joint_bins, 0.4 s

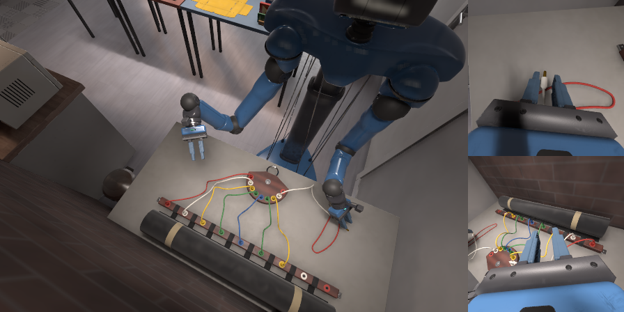R joints 45 25 125 69 -107 149, 513 -370 305, 74 52 -42, 57 -82 0, 27. L joints -8 -8 126 -44 -100 -121, 426 319 54, 29 65 -70, 92 -40 0, 27. Torso joints 611. Base. Camera 774 -72 1080, -38 -20 -90, -44 90 -1

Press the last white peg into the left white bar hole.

128 128 128 128 128 128 72 136 133 116 129 129 138 73 128 128 128 128
